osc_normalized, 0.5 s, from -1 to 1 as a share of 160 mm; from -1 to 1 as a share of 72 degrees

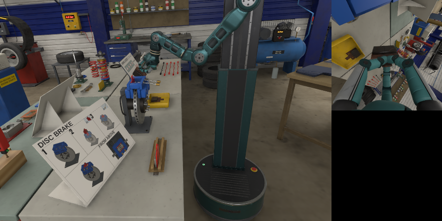R 14 -591 312, -34 -71 -62, -42 -48 77, 0, tips 0 -5 151, 6 3 151, -11 6 152. Base. Camera 1235 -139 656, -86 -22 -45, -22 97 -6

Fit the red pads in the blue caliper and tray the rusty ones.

[-0.378, 0.159, -0.488, 0.046, 0.313, 0.425, 0.52, 0.000, 0.000, 0.000, 0.000, 0.000, 0.000, 0.000, 0.000, 0.000, 0.000, 0.000, 0.000]
